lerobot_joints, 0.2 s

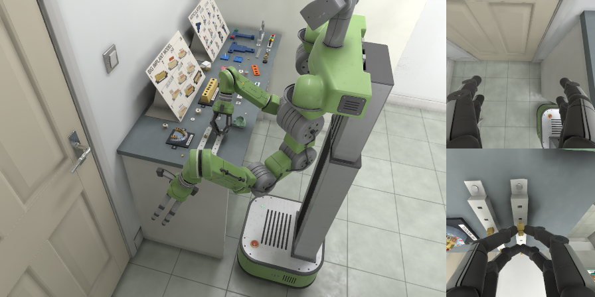R joints -5 -30 65 86 150 151 -42, 404 -42 55, 1 50 -87, -100 1 0, 7, tips 18 -11 146, 18 12 147, -18 4 146, -18 -6 145. L joints 47 -11 73 77 128 165 163, 443 459 180, 46 0 -89, 0 -100 0, 126, tips 18 74 147, 18 -74 147, -18 -74 147, -18 74 147. Torso joints 620. Base. Camera 134 1037 1085, 16 -68 -71, -97 -26 3
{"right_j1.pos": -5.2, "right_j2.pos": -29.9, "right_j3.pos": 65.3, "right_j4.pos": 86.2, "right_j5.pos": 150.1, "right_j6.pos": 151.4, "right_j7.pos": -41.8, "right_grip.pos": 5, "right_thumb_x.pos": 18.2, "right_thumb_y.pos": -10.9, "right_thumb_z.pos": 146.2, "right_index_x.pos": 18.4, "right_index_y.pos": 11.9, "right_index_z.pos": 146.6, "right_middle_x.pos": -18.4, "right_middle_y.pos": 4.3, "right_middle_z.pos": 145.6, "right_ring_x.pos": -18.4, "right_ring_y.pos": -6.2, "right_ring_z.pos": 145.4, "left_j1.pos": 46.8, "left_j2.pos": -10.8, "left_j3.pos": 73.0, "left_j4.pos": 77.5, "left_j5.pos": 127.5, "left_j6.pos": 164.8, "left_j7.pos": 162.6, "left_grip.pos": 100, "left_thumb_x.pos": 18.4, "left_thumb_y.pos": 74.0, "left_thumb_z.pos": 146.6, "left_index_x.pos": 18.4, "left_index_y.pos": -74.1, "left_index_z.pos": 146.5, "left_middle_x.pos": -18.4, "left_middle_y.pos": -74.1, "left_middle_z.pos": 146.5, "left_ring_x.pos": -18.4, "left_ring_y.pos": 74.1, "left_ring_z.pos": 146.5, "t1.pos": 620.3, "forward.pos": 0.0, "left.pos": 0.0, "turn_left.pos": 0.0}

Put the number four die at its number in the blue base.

{"right_j1.pos": -5.8, "right_j2.pos": -28.9, "right_j3.pos": 67.9, "right_j4.pos": 85.3, "right_j5.pos": 147.6, "right_j6.pos": 154.3, "right_j7.pos": -40.4, "right_grip.pos": 0, "right_thumb_x.pos": 18.3, "right_thumb_y.pos": 2.2, "right_thumb_z.pos": 139.8, "right_index_x.pos": 18.4, "right_index_y.pos": -9.1, "right_index_z.pos": 136.4, "right_middle_x.pos": -18.4, "right_middle_y.pos": -13.4, "right_middle_z.pos": 135.4, "right_ring_x.pos": -18.4, "right_ring_y.pos": 11.1, "right_ring_z.pos": 135.9, "left_j1.pos": 46.8, "left_j2.pos": -10.7, "left_j3.pos": 73.0, "left_j4.pos": 77.5, "left_j5.pos": 127.5, "left_j6.pos": 164.8, "left_j7.pos": 162.6, "left_grip.pos": 100, "left_thumb_x.pos": 18.4, "left_thumb_y.pos": 74.0, "left_thumb_z.pos": 146.6, "left_index_x.pos": 18.4, "left_index_y.pos": -74.1, "left_index_z.pos": 146.5, "left_middle_x.pos": -18.4, "left_middle_y.pos": -74.1, "left_middle_z.pos": 146.5, "left_ring_x.pos": -18.4, "left_ring_y.pos": 74.1, "left_ring_z.pos": 146.5, "t1.pos": 620.3, "forward.pos": 0.1, "left.pos": 0.1, "turn_left.pos": 0.0}
